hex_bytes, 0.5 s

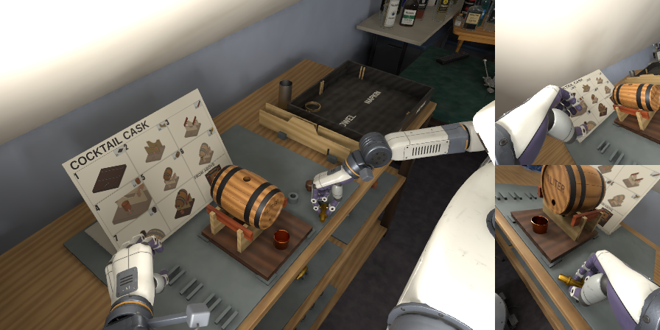R 209 810 726, -6 96 -27, -97 1 25, 3, tips 15 32 124, 16 56 125, 6 44 68, -10 40 60, -21 40 54. L -158 583 400, 10 76 64, 35 57 -74, 28, tips 15 -25 124, 21 -69 125, 4 -68 125, -13 -69 122, -28 -71 109. Camera 1653, 0 66 75, 100 0 0

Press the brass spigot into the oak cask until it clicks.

8F08316998578FD96FFFF7E574686E7D78A68778018027D68018157DB7F88187D99B1827ADE7419165320007FF9B17ED8016697F97FF6468027FF66A7FF7F967C7AC
